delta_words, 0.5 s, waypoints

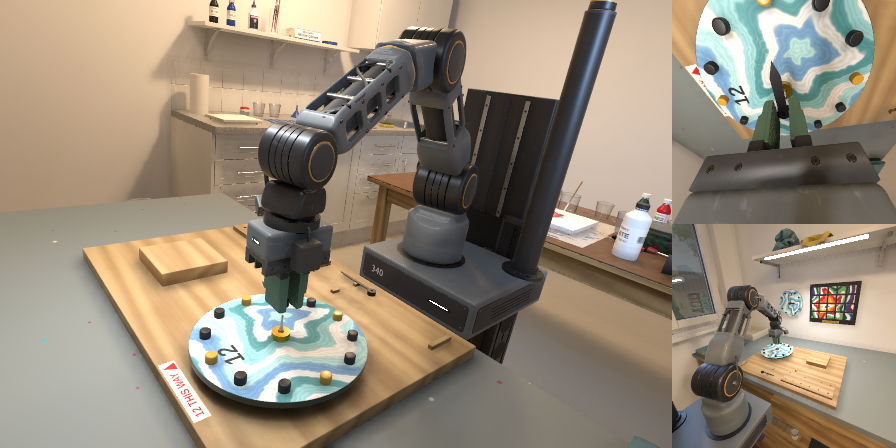R -33 284 495, 0 100 0, 78 0 63, 15. Base. Camera 393, 4 33 94, 99 -12 0

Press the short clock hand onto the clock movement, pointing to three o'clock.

R right 1 down 13 near 1 close 15 B500500501
